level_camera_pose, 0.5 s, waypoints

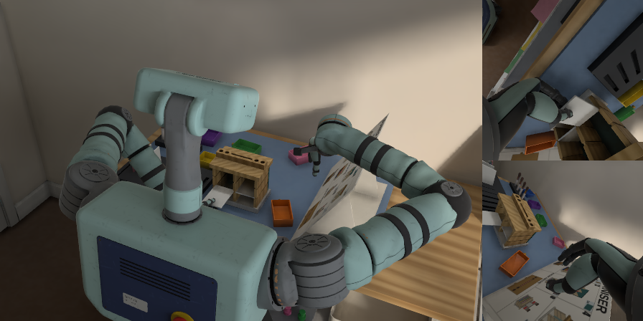R 204 758 1058, 0 100 9, -1 -9 100, 40, tips 13 13 105, 18 66 106, 3 66 105. L -68 959 1137, 45 0 89, -6 -100 3, 0, tips 12 -33 104, 18 -44 105, 4 -46 105. Base. Camera 1799, 1 58 82, 100 -2 0
R551690514500600509499491600040t500500500i500500500m500500500 L483740534545500589494400503000t500500500i500500500m500500500 B500500500

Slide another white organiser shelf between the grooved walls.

R551690514500600509499491600041 L488740546544505590497400507000t502490496i499507497m500504498
